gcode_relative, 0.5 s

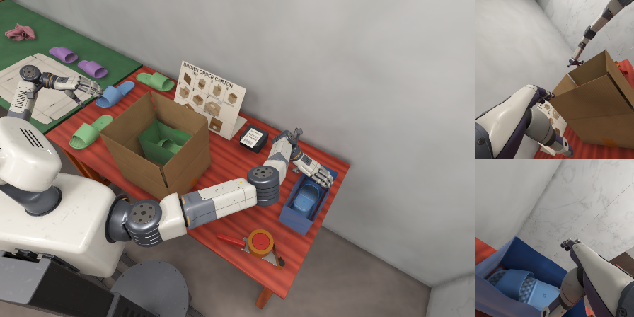R 487 -728 207, -11 -26 -96, -39 -88 28, 96, tips 15 -36 106, 21 129 107, 4 130 108, -13 131 104, -31 125 83. L 618 262 364, 8 -56 -82, -11 82 -57, 96, tips 15 12 123, 21 -105 125, 4 -107 126, -12 -106 122, -28 -104 102. Base. Camera -180 -479 1200, 58 6 -81, 15 -99 3

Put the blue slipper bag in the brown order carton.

T1 G91 G1 X-8.4 Y-17.5 Z-54.3 A-4.1 B1.6 C0.1 S96.0
